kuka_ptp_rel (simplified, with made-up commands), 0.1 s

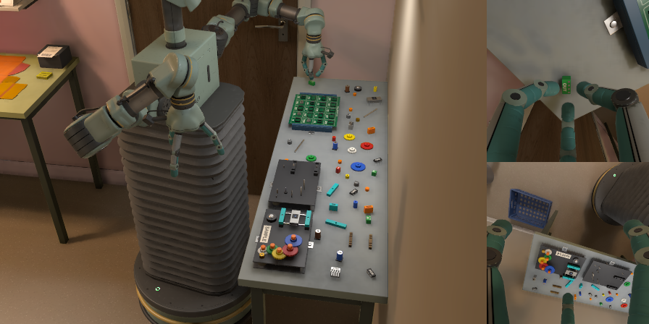R joints 169 77 -130 113 -136 165 52, 285 -443 321, 0 0 -100, 0 100 0, 142, tips 0 -82 147, 71 41 147, -71 41 147. L joints 68 96 -75 103 -120 99 -107, 316 577 52, 0 0 -100, 10 -99 0, 26, tips 0 21 146, 18 -10 147, -18 -10 147. Torso joints 342. Base. Camera 905 -1489 1164, -33 74 -59, 92 38 -4

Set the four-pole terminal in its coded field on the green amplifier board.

L: PTP_REL {A1 -0.57, A2 0.15, A3 -0.80, A4 -0.06, A5 0.57, A6 -1.78, A7 0.33}
L: GRIP(26.5)
